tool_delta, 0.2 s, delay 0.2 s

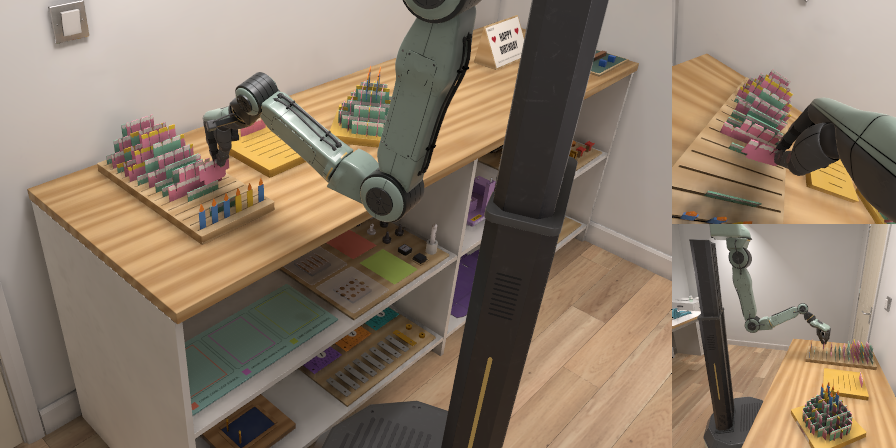R -238 791 1431, -8 99 10, -56 -12 82, 0, tips 20 49 148, 24 64 150, 8 54 76, -14 51 68. Base. Camera 914, 2 56 83, 100 -4 0

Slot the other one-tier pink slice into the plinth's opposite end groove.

R420525503498495502500t503514495i502485494m500500500r500500500 B500500500
